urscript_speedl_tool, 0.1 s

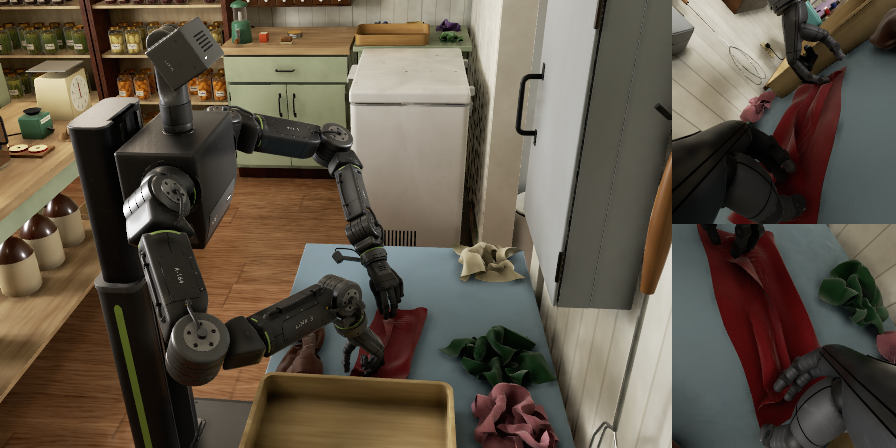R 18 893 1041, -30 95 -8, 92 31 24, 32, tips 13 17 104, 20 62 105, 6 62 105, -8 33 55, -18 33 50. L 88 897 1239, 11 96 -25, -38 28 88, 20, tips 13 -23 104, 20 -56 105, 5 -55 106, -8 -34 56, -18 -33 50. Base. Camera 1675, -1 47 88, 100 3 0

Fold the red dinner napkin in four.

speedl(in_tool([0.002, -0.018, 0.009, 0.00, -0.01, -0.06]), a=5) # right
rq_move(156) # right
set_thumb([0.000, 0.000, 0.000]) # right
set_index([0.000, 0.000, 0.000]) # right
set_middle([0.000, 0.000, 0.000]) # right
set_ring([0.000, 0.000, 0.000]) # right
set_little([0.000, 0.000, 0.000]) # right
speedl(in_tool([0.000, 0.000, 0.000, 0.00, 0.00, 0.00]), a=5) # left
rq_move(181) # left
set_thumb([0.000, 0.000, 0.000]) # left
set_index([0.000, 0.000, 0.000]) # left
set_middle([0.000, 0.000, 0.000]) # left
set_ring([0.000, 0.000, 0.000]) # left
set_little([0.000, 0.000, 0.000]) # left
set_base([0.000, 0.000, 0.00])
